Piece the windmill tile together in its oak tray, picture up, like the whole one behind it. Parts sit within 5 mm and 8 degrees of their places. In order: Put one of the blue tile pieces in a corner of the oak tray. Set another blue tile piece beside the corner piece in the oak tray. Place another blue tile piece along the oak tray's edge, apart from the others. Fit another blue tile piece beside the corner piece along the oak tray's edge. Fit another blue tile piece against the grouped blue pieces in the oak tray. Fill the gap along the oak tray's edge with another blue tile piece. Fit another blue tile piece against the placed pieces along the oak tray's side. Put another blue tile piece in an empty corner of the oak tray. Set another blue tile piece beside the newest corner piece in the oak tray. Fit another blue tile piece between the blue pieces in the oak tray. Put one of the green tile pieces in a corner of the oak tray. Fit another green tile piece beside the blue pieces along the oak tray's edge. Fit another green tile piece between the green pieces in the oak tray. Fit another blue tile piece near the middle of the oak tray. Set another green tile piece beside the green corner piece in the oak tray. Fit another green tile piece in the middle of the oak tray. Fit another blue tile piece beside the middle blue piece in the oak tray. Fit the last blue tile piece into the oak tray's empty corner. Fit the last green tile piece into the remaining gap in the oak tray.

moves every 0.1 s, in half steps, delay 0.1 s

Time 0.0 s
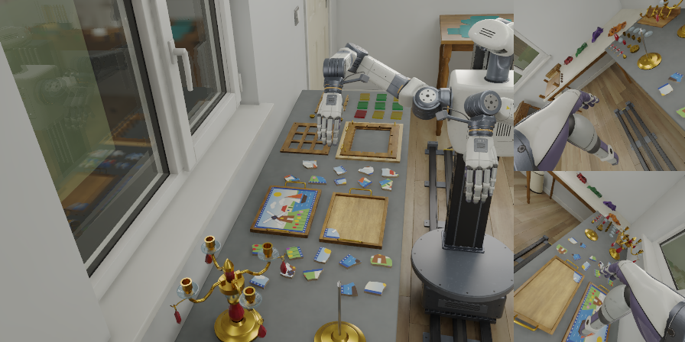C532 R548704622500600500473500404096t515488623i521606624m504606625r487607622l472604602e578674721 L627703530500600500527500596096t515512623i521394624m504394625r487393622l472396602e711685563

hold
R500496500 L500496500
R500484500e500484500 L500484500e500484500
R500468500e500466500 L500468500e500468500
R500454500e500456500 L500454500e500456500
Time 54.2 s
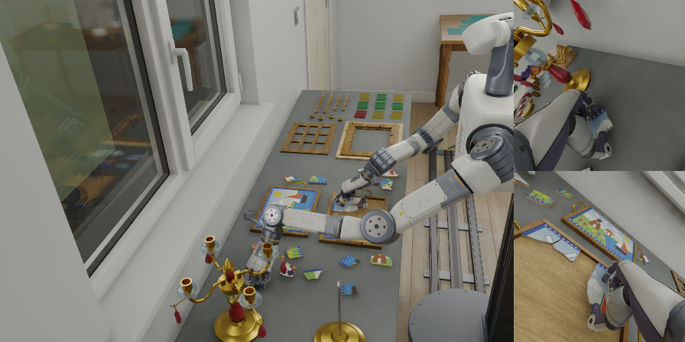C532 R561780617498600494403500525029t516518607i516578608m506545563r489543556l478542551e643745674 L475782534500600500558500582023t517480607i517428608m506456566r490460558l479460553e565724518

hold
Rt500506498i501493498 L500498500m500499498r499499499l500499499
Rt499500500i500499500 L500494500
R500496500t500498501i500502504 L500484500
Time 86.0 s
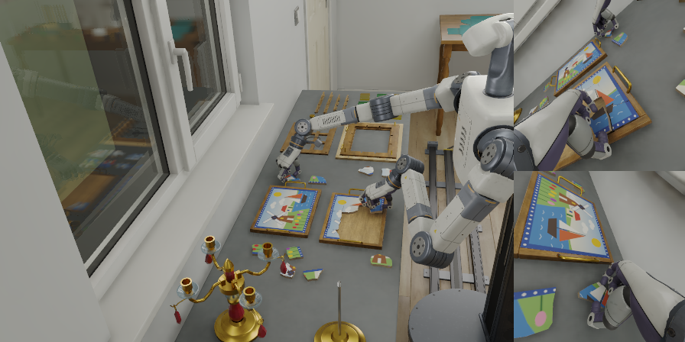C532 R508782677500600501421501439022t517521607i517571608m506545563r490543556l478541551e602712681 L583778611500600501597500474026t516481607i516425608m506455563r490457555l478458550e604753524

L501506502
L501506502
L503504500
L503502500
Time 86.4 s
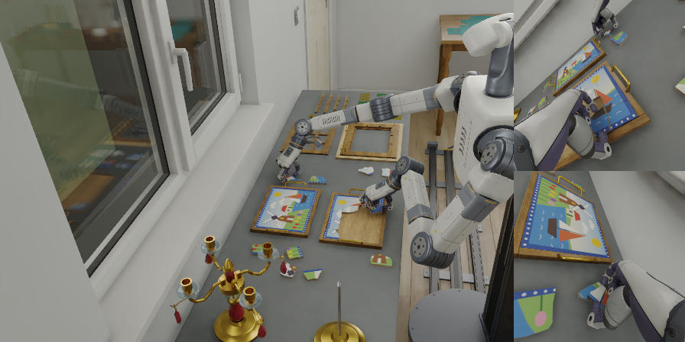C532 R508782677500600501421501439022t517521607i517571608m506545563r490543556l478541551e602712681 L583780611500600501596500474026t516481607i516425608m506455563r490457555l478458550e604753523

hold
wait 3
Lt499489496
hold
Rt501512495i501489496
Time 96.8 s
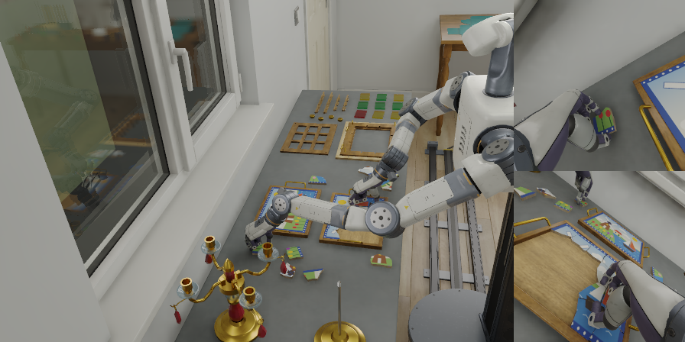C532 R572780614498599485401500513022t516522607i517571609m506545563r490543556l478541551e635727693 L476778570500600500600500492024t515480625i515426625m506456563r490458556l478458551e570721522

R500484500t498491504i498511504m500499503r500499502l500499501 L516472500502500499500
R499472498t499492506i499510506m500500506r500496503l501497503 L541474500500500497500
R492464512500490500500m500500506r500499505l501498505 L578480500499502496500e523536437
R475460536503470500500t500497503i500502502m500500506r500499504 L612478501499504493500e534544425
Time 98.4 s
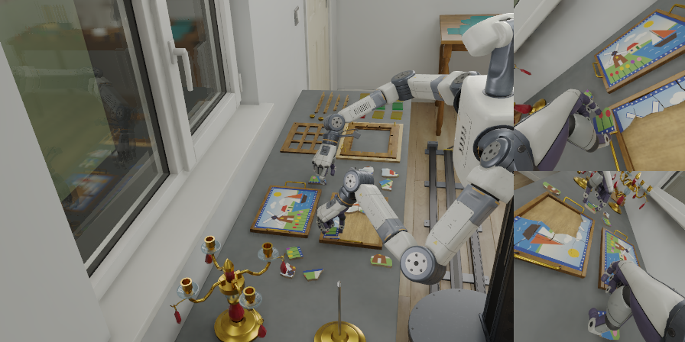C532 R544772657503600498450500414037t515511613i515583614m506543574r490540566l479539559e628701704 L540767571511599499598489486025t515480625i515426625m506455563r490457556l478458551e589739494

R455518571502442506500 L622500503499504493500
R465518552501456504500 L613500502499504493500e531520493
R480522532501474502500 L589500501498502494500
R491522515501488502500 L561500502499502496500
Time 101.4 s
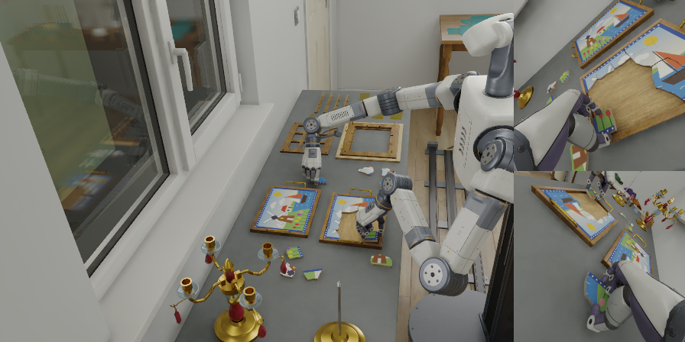C532 R535782671500600500487500401027t516517607i516576608m506543575r490540566l479539559e611710690 L571775572516599496597483481025t516480625i515426625m506455563r490457556l478458551e601747491

Rm500500497r500500497l500500497 L497506497
Rt500505499i501494499m500500497 Lt500487497
Rt500505499m500500497r500500497l501500497
Rt500506498i501492498m500500497r500500497 L500500500
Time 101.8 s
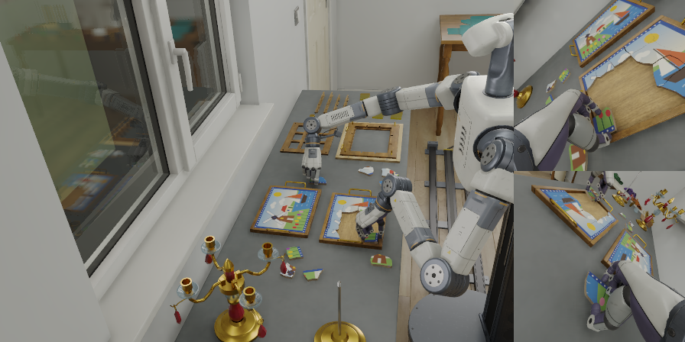C532 R535782671500600500487500401027t516518607i516577608m506543571r490540563l479539557e611710690 L571776572516599496597483481024t516480625i515426625m506455563r490457556l478458551e602747490

Rt500507498m500500497l501501498
Rm500500497r500500497l500500498
hold
Rm500500497r500501497l500500498
hold
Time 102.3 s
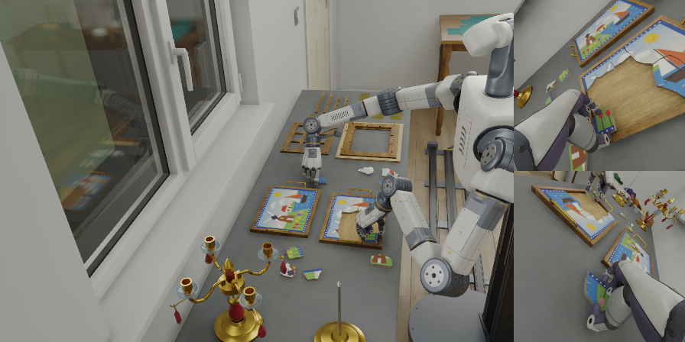C532 R535782671500600500487500401027t516518607i516576608m506543567r490540559l479539554e611710690 L571776572516599496597483481024t516480624i515426626m506455563r490457556l478458551e602747490

hold
Rt500510497i501489497m500501498r499501499l500501499 Lt500494499i500506499
Rt500512496i502488496 Lt501500500i500501500
Ri502487496r500501499l500501499 Lt500502500i500498500
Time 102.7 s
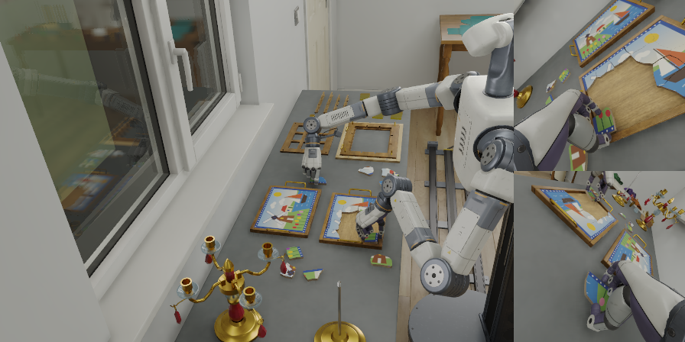C532 R535782671500600500487500401027t516518607i516576608m506544564r490541557l479540552e611710690 L571776572516599496597483481025t515481624i515426625m506455563r490457556l478458551e602747490

Rm500501499r500501499l500501499 Lt500504500i500496500
Lt500504500i501496500
Li500497500m500501502r500501502l500501501
Lt500501500i500499500m500501506r500502504l501502503
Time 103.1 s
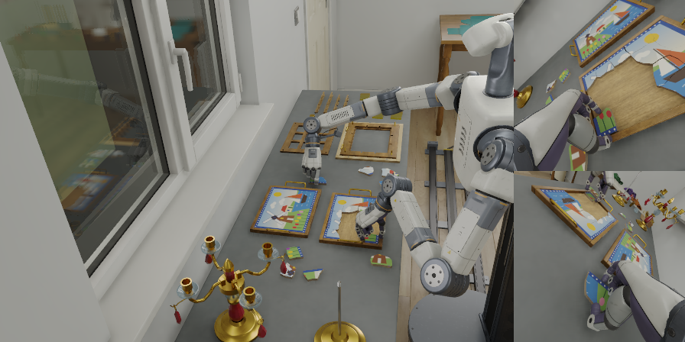C532 R535782671500600500487500401028t516518607i516577608m506545563r490542556l478542551e611710690 L571776572516599496597483481031t516485625i516421626m506455563r490457556l478458551e602747490

Lm500502507r500503505l501503504
Lm500501507r500501506l501501505
Lm500500505
Lm500499504r500500504l500500503
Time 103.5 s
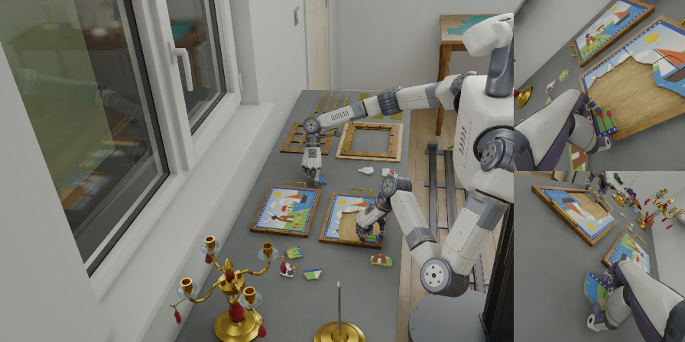C532 R535782671500600500487500401028t516518607i516577608m506545563r490542556l478542551e611710690 L571776572516599496597483481031t516485624i515421626m506457571r490459562l479461556e602747490

Lt499500500
L502500499r500500502l500500502
L504500499
L504500499r500500501
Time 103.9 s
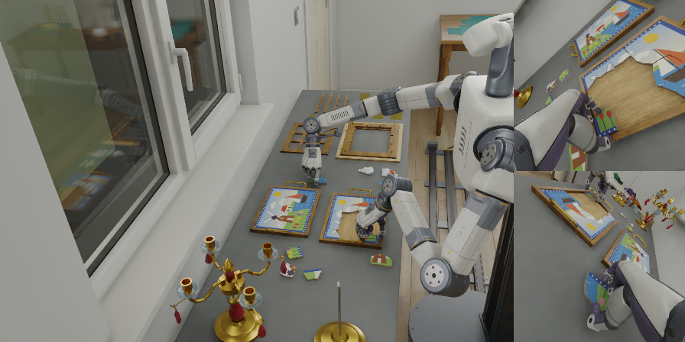C532 R535782671500600500487500401028t516518607i516577608m506545563r490542556l478542551e611710690 L571776572516599496597483481031t515485624i515421626m506456574r490459565l478461559e602747490

L504500499
R500500500
R500494500 L500498500
R500484500 L497492500
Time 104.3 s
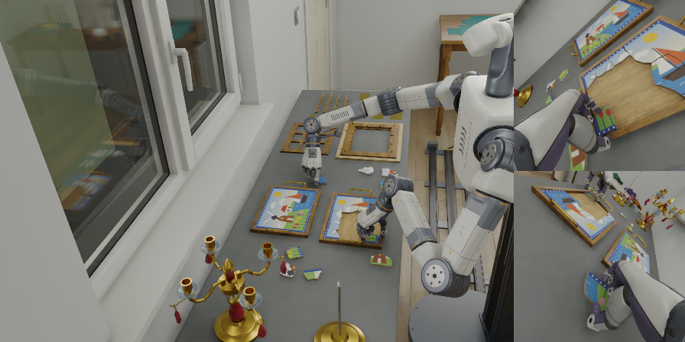C532 R535782671500600500487500401028t516518607i516577608m506545563r490542556l478542551e611710690 L571776571516599496597483481031t515485624i515421626m506456574r490460566l478461559e603747490

R500472500 L498486501
R507464486500494500500 L500476500
R519462466500482500500 L500462500
R534464438500464500500e505482512 L485460497e477488506
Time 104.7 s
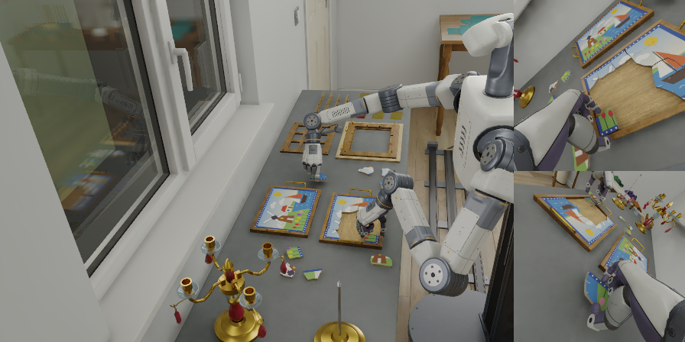C532 R536776669500600500490500401027t516519607i516577608m506545563r490542556l478542551e612708692 L571772572516599496597483481031t515485624i515421626m506456574r490460566l478461559e602747490

R550470412502448499500 L456470494500494503500e473482504
R558480395502438499500 L421484490499488506500e470480501
R563490388499434498500 L386492488502482509500
R565498390499436498500 L365498484502480509500
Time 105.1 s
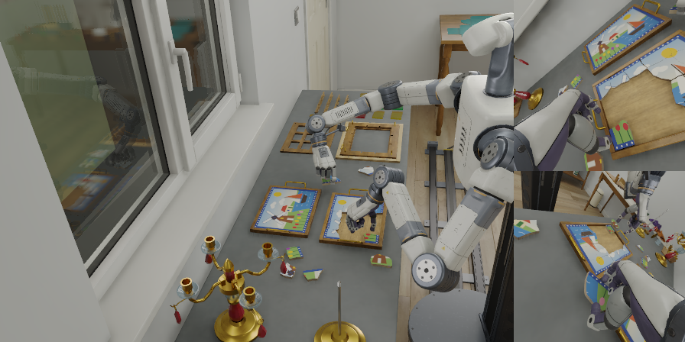C532 R547771650499600501528501404027t516519607i516577608m506545563r490542556l478542551e612705693 L560767570514599497598486487031t515485624i515421626m506456574r490460566l478461559e596744492

R563500391499436498500 L359500484502480512500
R563502388499434498500 L359502484502480512500
R562500389499436498500 L361508482502478512500e462474523
R562502389499436498500 L369516483500480510500e463476528
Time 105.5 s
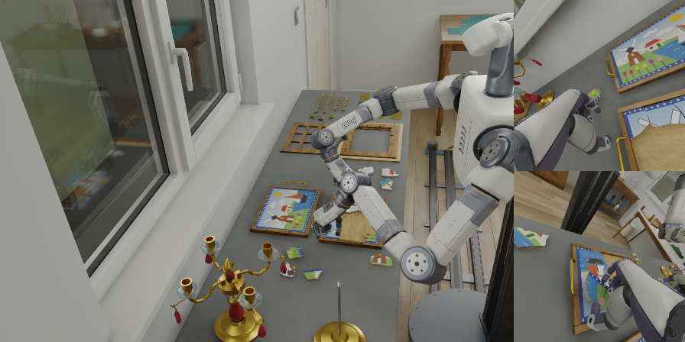C532 R560771627499600500569501427027t516519607i516577608m506545563r490542556l478542551e607708688 L530767567507600500600493501031t515485624i515421626m506456574r490460566l478461559e589740495

R563508391500436500500e449514438 L385526486499482511500e470482530
R558514398500440500500e451518431 L413530492500486510500
R551512411500448500500e458516433 L441526494501492507500
R539512431499460498500e469514443 L466518497499496506500
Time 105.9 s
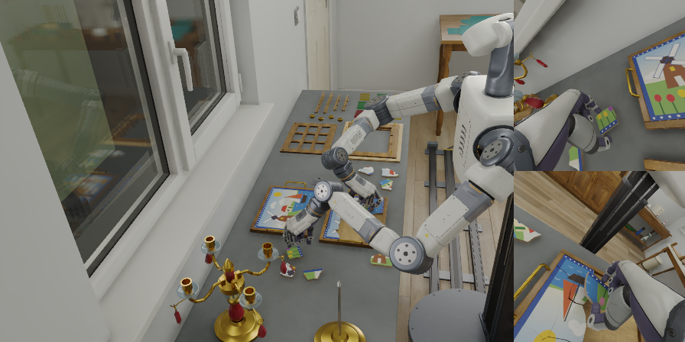C532 R572773605499600500593501464027t516519607i516577608m506545563r490542556l478542551e597712675 L508772564502600500599498513031t515485624i515421626m506456574r490460566l478461559e582736501

R527512454499474498500 L486510499500498503500
R515514474500484500500 L497506500
R507514489
R502512496
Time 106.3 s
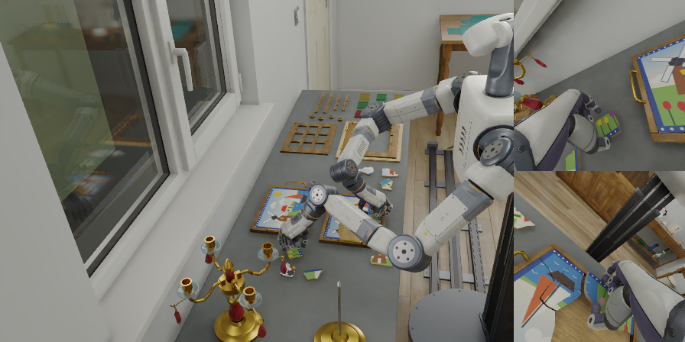C532 R578775597499600500598501482027t516519607i516577608m506545563r490542556l478542551e592714666 L505774564500600500599500514031t515485624i515421626m506456574r490460566l478461559e582735502

hold
R500502500
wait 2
Lt500501500i500499500
Lt500506501i499492501
Lt500516501i499483501
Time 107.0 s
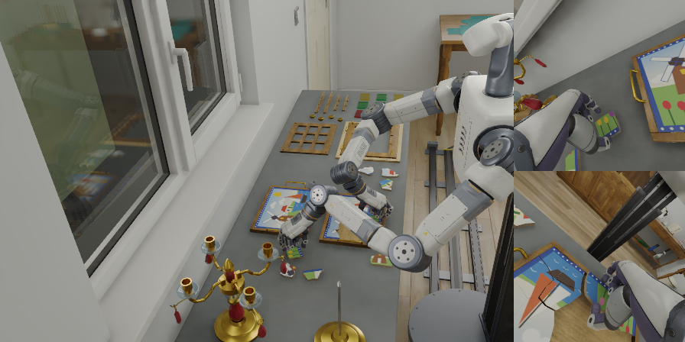C532 R578777596499600500598501482027t516519607i516577608m506545563r490542556l478542551e592715665 L505774564500600500599500514032t515485624i515421626m506456574r490460566l478461559e582735502

Lt500522499i500478498
Lt501520498i501483497
hold
hold
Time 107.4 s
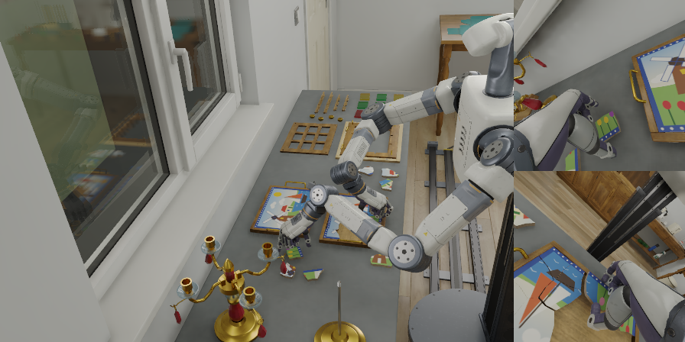C532 R578777596499600500598501481027t516519607i516577608m506545563r490542556l478542551e592715665 L505774564500600500599500514064t515507624i515400625m506456574r490460566l478461559e582735502

Lt500502499
hold
R498502501 Lt500485501i500512501
R497506500 Lt500483499
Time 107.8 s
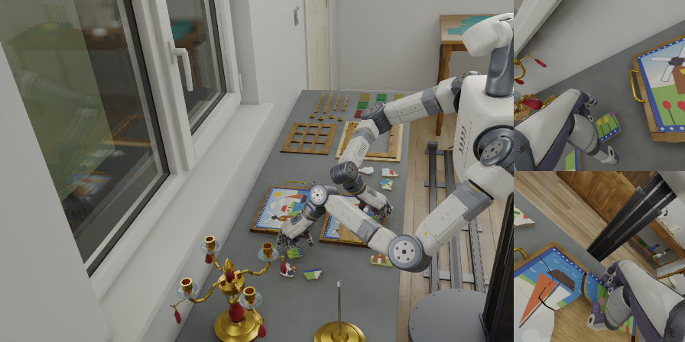C532 R578777596499600500598501481027t516519607i516577608m506545563r490542556l478542551e592715665 L505774564500600500599500514071t516512623i515395624m506456574r490460566l478461559e582735502

R497506500 L501502502t500484496i500512499
R500502500499500498500 Lt500490490i500512488
R500500500 L501504502t499496494i499507493
Lt499496493i499504492
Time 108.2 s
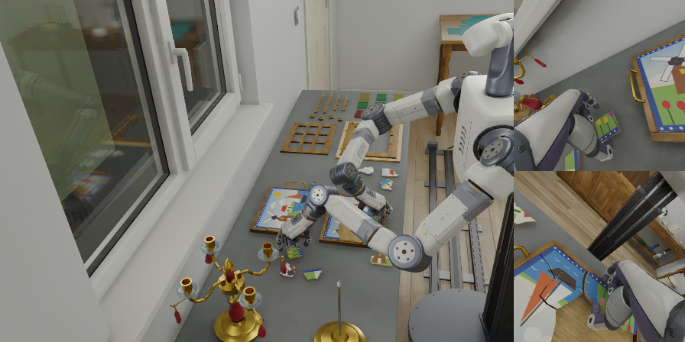C532 R577778596500600500598500481027t516519607i516577608m506545563r490542556l478542551e593716665 L505775564500600500599500514043t516492619i515413622m506456574r490460566l478461559e582735502

L498502501t500496497i500501500
L498502501t500493497i501506500m500500498r500500498l500500499
L500502500t499500499i500501498m500500501r500500501l501500500
Lt500502499m500500501r500500501
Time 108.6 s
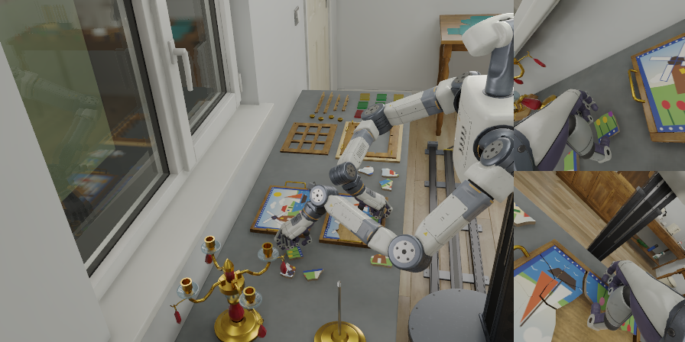C532 R577778596500600499598500481027t516519607i516577608m506545563r490542556l478542551e593716665 L505775564500600500599500514034t515487613i515418617m506456574r490460565l478461559e582735503

L500502500i500498497m500500501l500500501
L500504500500498500500
hold
L501502502
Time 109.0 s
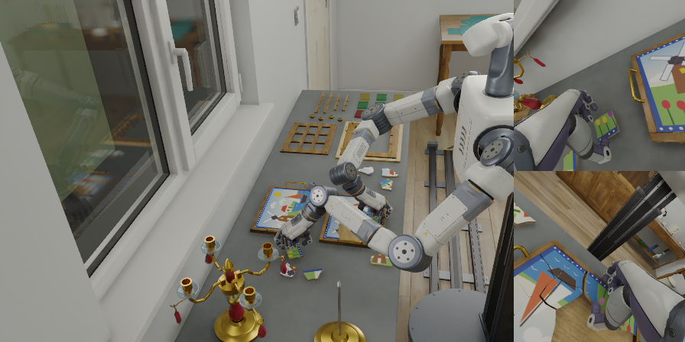C532 R577778596500600499598500481027t516519607i516577608m506545563r490542556l478542551e593716665 L505776564500600500599500515036t515488612i515418613m506456574r490460566l479461560e582736503

L501502502
L500504500
L500508500
L500514500
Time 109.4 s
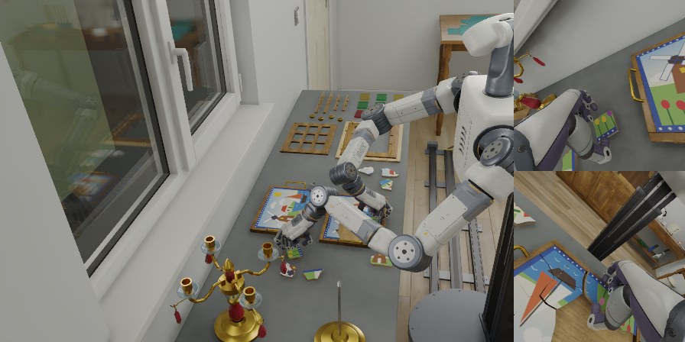C532 R577778596500600499598500481027t516519607i516577608m506545563r490542556l478542551e593716665 L505776564500600500599500515036t515488612i515418613m506456574r490460566l478461560e582736503

L500520500
L500522500
L500518500
L500512500
